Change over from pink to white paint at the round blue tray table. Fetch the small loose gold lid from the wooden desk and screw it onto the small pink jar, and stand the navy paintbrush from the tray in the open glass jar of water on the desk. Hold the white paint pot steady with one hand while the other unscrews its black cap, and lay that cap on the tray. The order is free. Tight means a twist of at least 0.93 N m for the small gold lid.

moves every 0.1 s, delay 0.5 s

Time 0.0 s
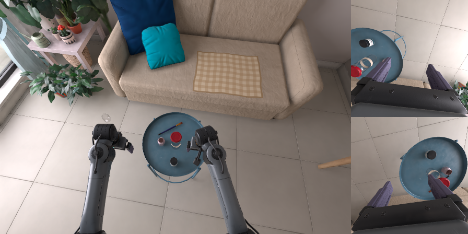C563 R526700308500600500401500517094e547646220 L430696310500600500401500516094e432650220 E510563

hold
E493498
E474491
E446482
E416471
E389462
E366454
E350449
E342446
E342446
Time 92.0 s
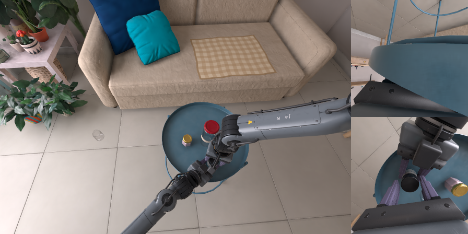C558 R540679308500600500408500540054e589555292 L542689309570542557437500577044e438649218 E494558

R500500500500549500500
R500500500500548500500
R500500500500548500500 L500500500
R500500500500548500500
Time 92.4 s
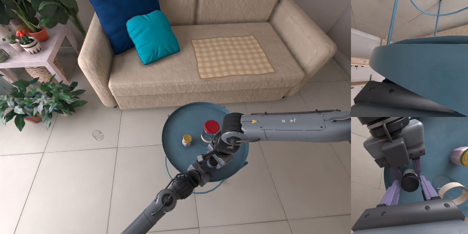C558 R541679308500600500453500588054e597565290 L542689309570542557437500577044e438649218 E494558

R500500501500549500500
R500500501500549500500e502507498
R500500500500548500500
R500500500500549499500e501505499
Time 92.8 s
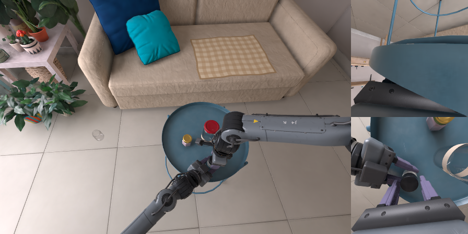C558 R540679308500600500526500597054e600570288 L542689309570542557437500577044e438649218 E494558

R500501499500549499500e500502500
R499500500501548500500
R499500500500545500500
R500500500500528500500
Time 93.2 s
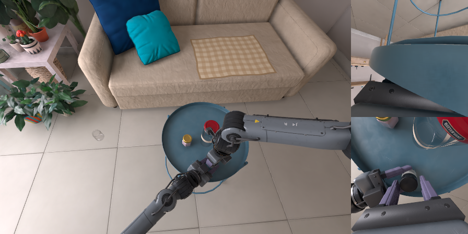C558 R541679308500600500585500552054e601574287 L542690309570542557437500577044e438649218 E494558

R500500500500509500500
hold
R500500500500500500460
R500500500500500500460
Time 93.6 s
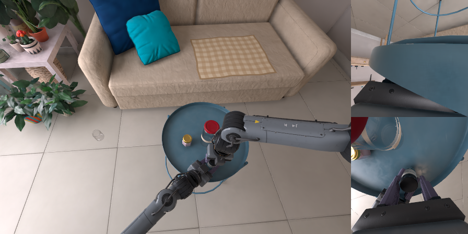C558 R540679308500600500598500481054e602577286 L542690309570542557437500577044e438649218 E494558

R500500500500500500460
hold
R501500500500500500460
R501500500500500500490
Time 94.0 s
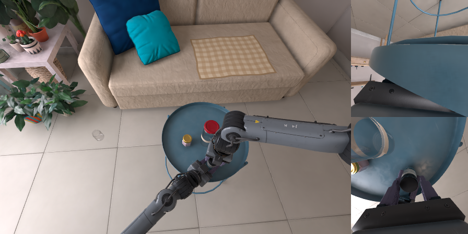C558 R540679308500600500594500465054e602578286 L542690309570542557437500577044e438649218 E494558

R501500500500500500490
R500500500500500500490
hold
hold
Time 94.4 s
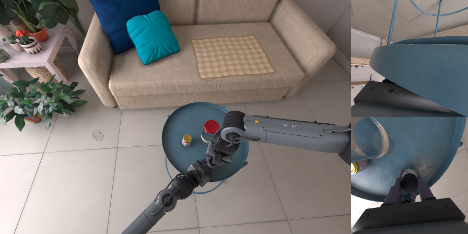C558 R540679308500600500594500465042e602578286 L542690309570542557437500577044e438649217 E494558

hold
R501500500
hold
hold
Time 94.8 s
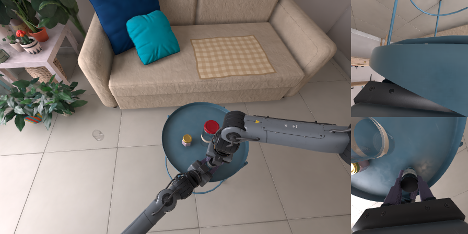C558 R540679308500600500594500465042e603578286 L542690309570542557437500577044e438649218 E494558

R501500500500489500500
R500500500500477500500
R502500498500462499500e497491503
R502500498500449499500
